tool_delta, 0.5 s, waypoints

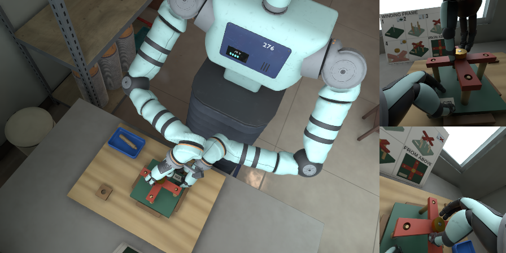R -10 901 264, -1 100 0, -92 -1 -39, 42, tips 13 12 104, 17 66 105, 4 66 105. L 51 978 296, -56 81 17, 13 -12 98, 18, tips 13 -18 104, 13 -60 106, 5 -37 63. Base. Camera 1041, 9 88 46, 100 -10 0

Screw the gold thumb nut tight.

R501501501501500440502t500499500i500501500m500501500 L498500503499500499502t500500500i499495500m500500500 B500500500
